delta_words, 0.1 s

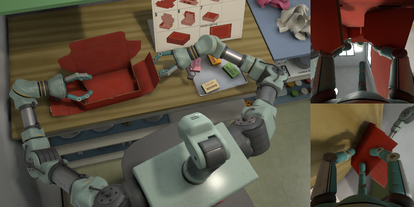R 51 1058 623, -87 41 -27, -39 -91 -12, 42, tips 0 -29 147, 25 15 147, -25 14 147. L -231 1028 540, 92 25 31, -39 49 78, 60, tips 0 38 147, 33 -19 147, -33 -19 146. Base. Camera 1116, 4 91 40, 100 -4 0

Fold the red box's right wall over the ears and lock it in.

R left 23 up 17 near 6 tipright 1 open 1i500500500m500500500 L right 2 down 15 tipaway 1 ccw 1 tipright 2 open 8t500505500i509506499m499500501 B500500500
